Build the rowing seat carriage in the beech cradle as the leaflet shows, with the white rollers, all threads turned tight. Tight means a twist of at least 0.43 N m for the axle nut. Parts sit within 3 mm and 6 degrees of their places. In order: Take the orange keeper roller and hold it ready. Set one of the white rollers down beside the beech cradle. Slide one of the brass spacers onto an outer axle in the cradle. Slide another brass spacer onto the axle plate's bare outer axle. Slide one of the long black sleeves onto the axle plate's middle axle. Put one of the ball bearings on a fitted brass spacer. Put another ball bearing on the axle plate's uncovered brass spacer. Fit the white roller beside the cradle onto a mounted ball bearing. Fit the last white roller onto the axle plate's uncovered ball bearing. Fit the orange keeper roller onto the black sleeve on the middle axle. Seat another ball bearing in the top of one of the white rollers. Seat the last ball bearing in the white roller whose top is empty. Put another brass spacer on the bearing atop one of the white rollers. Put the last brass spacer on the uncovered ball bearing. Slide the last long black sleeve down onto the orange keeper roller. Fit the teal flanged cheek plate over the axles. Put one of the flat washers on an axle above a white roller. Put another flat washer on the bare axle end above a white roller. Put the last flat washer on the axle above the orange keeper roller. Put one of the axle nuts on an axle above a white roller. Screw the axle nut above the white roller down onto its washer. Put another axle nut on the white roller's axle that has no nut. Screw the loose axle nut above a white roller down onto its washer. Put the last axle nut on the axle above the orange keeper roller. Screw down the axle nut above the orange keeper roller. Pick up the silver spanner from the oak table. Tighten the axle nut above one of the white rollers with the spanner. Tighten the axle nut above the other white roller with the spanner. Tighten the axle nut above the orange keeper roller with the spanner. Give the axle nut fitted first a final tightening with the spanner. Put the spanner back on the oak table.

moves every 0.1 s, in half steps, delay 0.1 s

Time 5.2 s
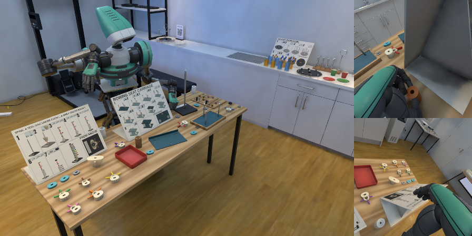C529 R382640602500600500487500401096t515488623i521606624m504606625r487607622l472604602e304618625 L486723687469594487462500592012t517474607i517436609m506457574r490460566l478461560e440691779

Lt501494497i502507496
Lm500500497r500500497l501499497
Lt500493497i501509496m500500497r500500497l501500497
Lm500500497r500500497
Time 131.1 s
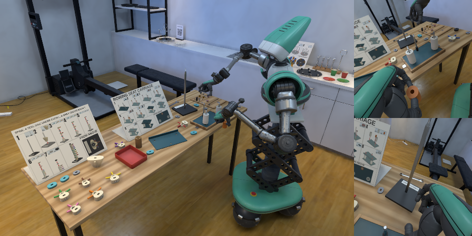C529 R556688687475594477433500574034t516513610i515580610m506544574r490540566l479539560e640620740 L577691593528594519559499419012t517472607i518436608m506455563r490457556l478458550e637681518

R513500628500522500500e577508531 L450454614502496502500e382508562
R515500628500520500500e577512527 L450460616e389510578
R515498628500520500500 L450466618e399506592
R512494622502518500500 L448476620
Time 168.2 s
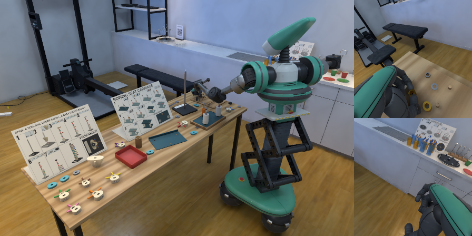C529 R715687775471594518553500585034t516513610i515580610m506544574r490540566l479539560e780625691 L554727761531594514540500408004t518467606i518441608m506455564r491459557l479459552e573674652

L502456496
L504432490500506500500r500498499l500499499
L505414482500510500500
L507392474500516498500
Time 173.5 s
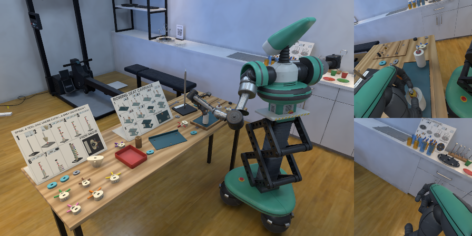C529 R715687775471594518553500585034t516513610i515580610m506544574r490540566l479539560e780624692 L556702638533594490471500404014t517474606i517433608m506456566r490458557l478460552e588672563

Lm500500506r500503504l500501505
Lr500502504
Li500500499l500500503
Lm500500501
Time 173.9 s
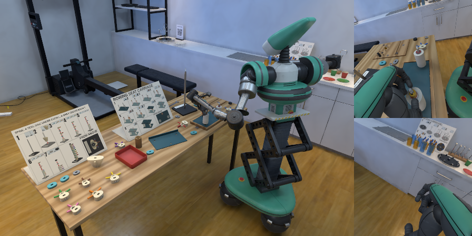C529 R715687775471594518553500585034t516513610i515580610m506544574r490540566l479539560e780624692 L556702638533594490471500404014t517474606i517432608m506457573r490461563l478461558e588672563

Lm500500501r500499501l501500502
Lr500499501
Lr500499501
L498496500r500499501
L490478502
L482458509500498500500
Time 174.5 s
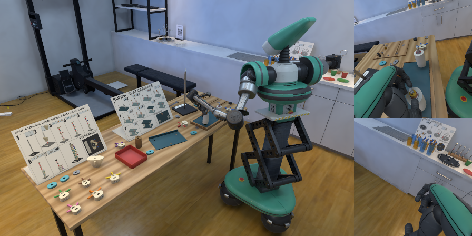C529 R715687775471594518553500585034t516513610i515580610m506544574r490540566l479539560e780624692 L555701638533594490471500404014t517474606i517432607m506457574r490460566l479461560e587672563

L477444533500484500500
L478440561500466500500
L489438590498448500500
L502446612498434500500e475498517
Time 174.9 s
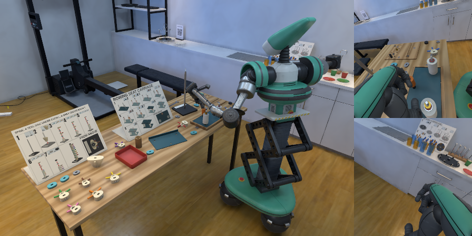C529 R715687775471594518553500585034t516513610i515580610m506544574r490540566l479539560e780624692 L551689649534594497492500400014t517474606i517432607m506457574r490460566l479461560e581671567

L515464626500426502500e475496517
L521484629502424502500
L529516625502430502500
L532544621502438502500
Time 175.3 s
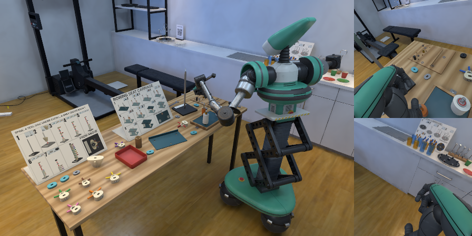C529 R715687775471594518553500585034t516513610i515580610m506544574r490540566l479539560e780624692 L554685675531594513541499409014t517474606i517432607m506457574r490460566l479461560e574670572

L534564615502450502500
L532570615502462502500e457514574
L526568617
L520564621502496502500
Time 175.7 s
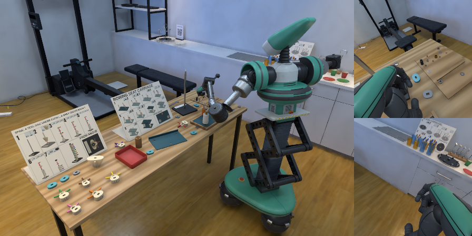C529 R715687775471594518553500585034t516513610i515580610m506544574r490540566l479539560e780624692 L560699700527594521564499423014t517474606i517432607m506457574r490459566l479461560e564671586

L515556628502514500500
L509550632502528500500e494530624
L507544634502536500500
L507544634502540500500
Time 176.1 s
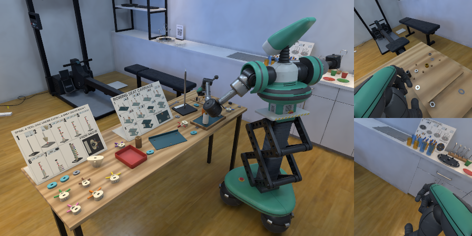C529 R715687776471594518553500585034t516513610i515580610m506544574r490540566l479539560e780624692 L562709726530594516551498414014t517474606i517432607m506457574r490459566l479461560e561676612

L505540632502542502500
L504540624504540502500
L505542592504530502500
L506544556502518502500
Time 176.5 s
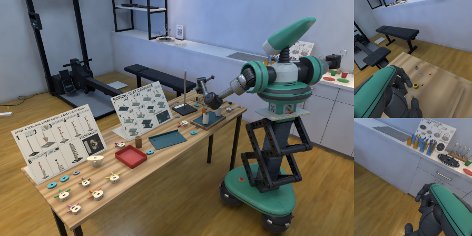C529 R715688776471594518553500585034t516513610i515580610m506544574r490540566l479539560e780624692 L563718749534594508527499404014t517474606i517432607m506457574r490459566l479461560e567676639

L503530524502508502500
L502512508
hold
hold
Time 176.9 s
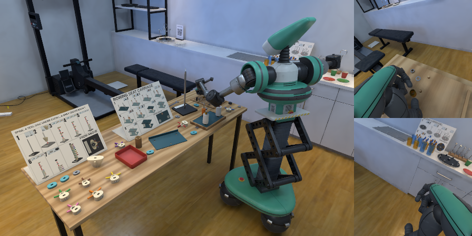C529 R715687775471594518553500585034t516513610i515580610m506544574r490540566l479539560e780624692 L563721753533594508523500403014t517474606i517432607m506457574r490459566l479461560e569675643

L498510508
L495520514
L497524514
L498522506
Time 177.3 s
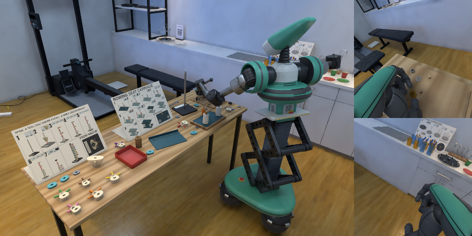C529 R715688776471594518553500585034t516513610i515580610m506544574r490540566l479539560e780624692 L562725755533594508523500403014t517474606i517432607m506457574r490459566l479461560e570675645

L500514502
hold
L500500500
Lt500497500i500502500
Lt500495500i500505500
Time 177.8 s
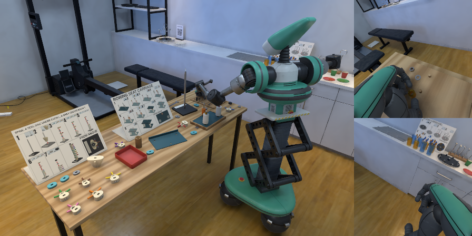C529 R715687776471594518553500585034t516513610i515580610m506544574r490540566l479539560e780624692 L562727755533594508523500403014t517474606i517433607m506457574r490459566l479461560e571675646

hold
Li500505500
Lt500498500i500505500
Li500505500
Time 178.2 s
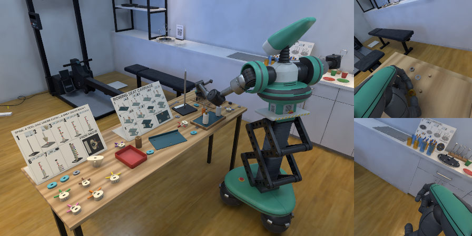C529 R715687776471594518553500585034t516513610i515580610m506544574r490540566l479539560e780624692 L562727755533594508523500403006t517469606i518438608m506457574r490459566l479461560e571676646

Lt501498500i501505500
Lt500501500i500501500
Lt500499499i500502499m500500499r500500499l500500499
Lt501496497i501504497m500500497r500500497l500500497
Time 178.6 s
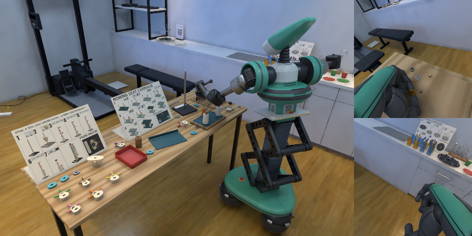C529 R715687776471594518553500585034t516513610i515580610m506544574r490540566l479539560e780624692 L562727755533594508523500403005t517469607i518441608m506457574r490459566l479461560e571675646

Ll501500497
Lt500495498i501506497m500500497r500500497
Lm500500497r499500497l501499497
Lm500500497
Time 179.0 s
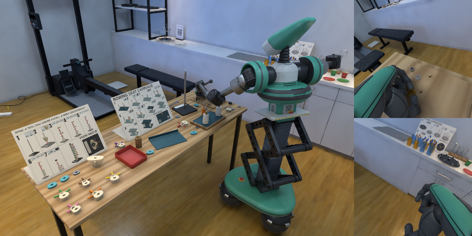C529 R715687776471594518553500585034t516513610i515580610m506544574r490540566l479539560e780624692 L562727755533594508523500403003t518467606i518441608m506457570r490460562l480461556e571676646

Lm500500497r500500497
Lm500500497r500499497l500500498
hold
Lm500500497r500499497l500500498
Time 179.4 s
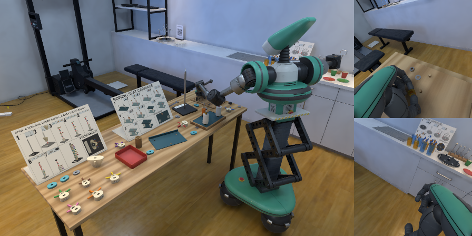C529 R715687776471594518553500585034t516513610i515580610m506544574r490540566l479539560e780624692 L562727755533594508523500403003t518467606i518441608m506457567r490459559l479460554e571675646

hold
hold
L500478498500502500500i501507497m500499498r499499499l500499499
L500458496500506500500
L502440490500518500500
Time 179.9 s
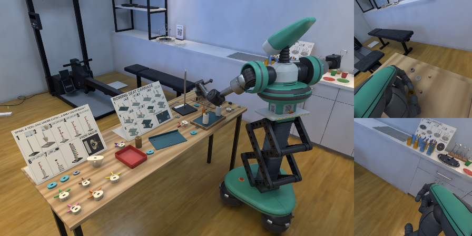C529 R715688776471594518553500585034t516513610i515580610m506544574r490540566l479539560e780624692 L562724755533594508522500403004t518467606i518441608m506456564r490458557l479460552e571675646

L505430480500530500500t499495498m500499499r500499499l500499499
L509412468500546500500
L512402456500560500500
L516398439500566498500
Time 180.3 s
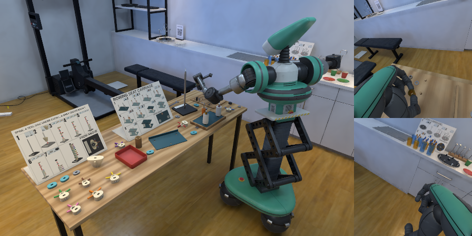C529 R715688776471594518553500585034t516513610i515580610m506544574r490540566l479539560e780624692 L564709750533594500498500400004t517467606i518441608m506455562r490457556l478459551e566672645

L519408421498566498500
L520432401498558498500
L522454387498550498500
L524478377498540498500
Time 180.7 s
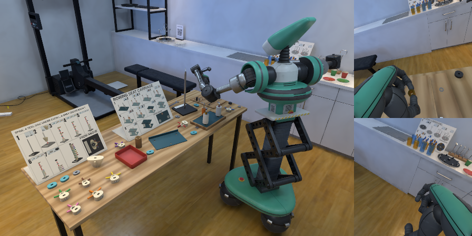C529 R715688776471594518553500585034t516513610i515580610m506544574r490540566l479539560e780624692 L568692729529594485453500411004t517467606i518441608m506455562r490457556l478458551e559667637

L524492375498532498500
L523500373498528498500
L523500373498526498500
L523500373498520496500
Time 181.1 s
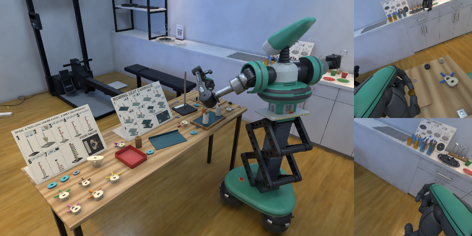C529 R715688776471594518553500585034t516513610i515580610m506544574r490540566l479539560e780624691 L573691703525595479436500423004t517467606i518441608m506455562r490457556l478458551e554667617

L524502375498514496500
L520506385498500498500e518500387
L516508395498486498500e550534396
L511510410496476498500e565544406
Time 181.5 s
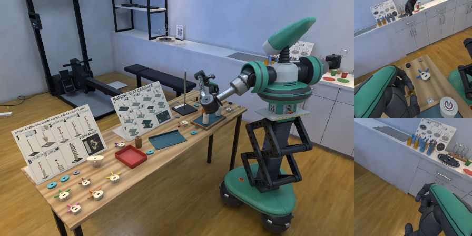C529 R715687775471594518553500585034t516513610i515580610m506544574r490540566l479539560e780624691 L577691683525594479434501425004t517467606i518441608m506455562r490457556l478458551e555665599

L507510426496472500500
L502506450496478500500
hold
L500502494
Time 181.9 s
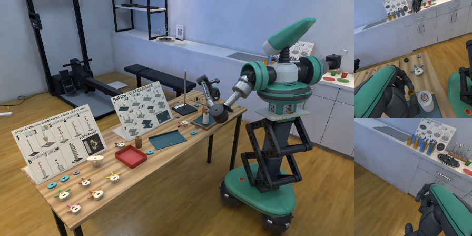C529 R716687775471594518553500585034t516513610i515580610m506544574r490540566l479539560e780624691 L578693669529594482447500415004t517467606i518441608m506455562r490457556l478458551e568672582

hold
hold
L508500494
L521500485t501496498i502507496
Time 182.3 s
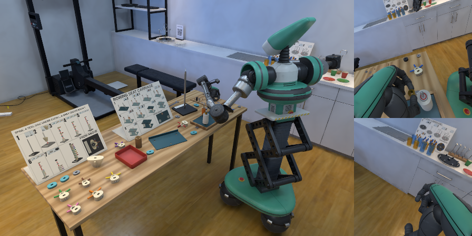C529 R715687776471594518553500585034t516513610i515580610m506544574r490540566l479539560e780624692 L579693669529594482447500415004t517467606i518441608m506455562r490457556l478458551e568672581

L527506483
L520512487
L510514494
L504514500
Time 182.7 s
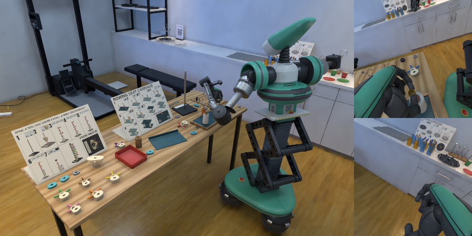C529 R715687775471594518553500585034t516513610i515580610m506544574r490540566l479539560e780624692 L583695666529594482447499415004t518467606i519441608m506455562r490457556l478458551e571673579

L500510500
L500506500
hold
hold
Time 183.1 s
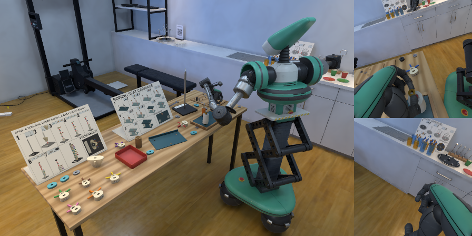C529 R715687776471594518553500585034t516513610i515580610m506544574r490540566l479539560e780624692 L583697667529594482447500415004t518467606i519441608m506455562r490457556l478458551e572674578

L500500500
L500510500
L500520500
L500528498
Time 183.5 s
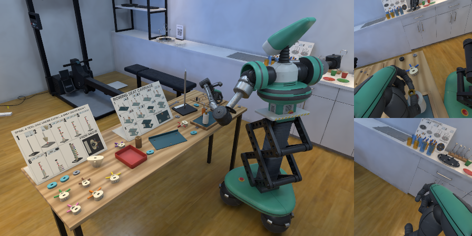C529 R715687775471594518553500585034t516513610i515580610m506544574r490540566l479539560e780624692 L583699667529594481447499415004t518467606i519441608m506455562r490457556l478458551e572674578

L500526498t500497498i500505497
L500516500t500499499i500502499
L500506500t500501500i500499500
Lt500502500
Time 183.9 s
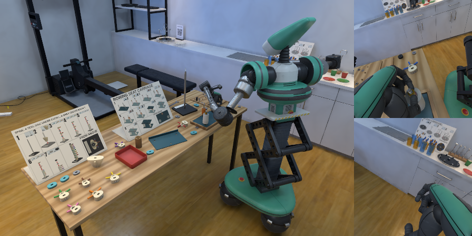C529 R715687775471594518553500585034t516513610i515580610m506544574r490540566l479539560e780624692 L583702667529594481447500415004t518467606i519441608m506455562r490457556l478458551e573675578

Lt500503501i500498500
Lt500503500i500498500
Lt500506501i500493500m500501502r500501501l500501501
Lt500504500i499493500m500501506r500501502
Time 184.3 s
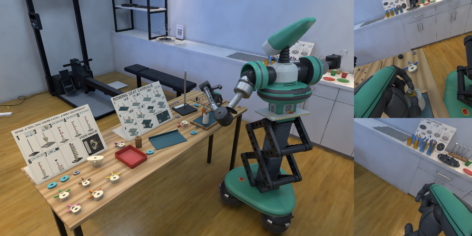C529 R715687775471594518553500585034t516513610i515580610m506544574r490540566l479539560e780624691 L583702667529594482447500415010t518471607i519437608m506455563r490457556l478459551e573675577

Lr500502506l501502505
Lm500500506r500501505l501501504
Li499500500m500500506l501502504
Lr500500502l500500504
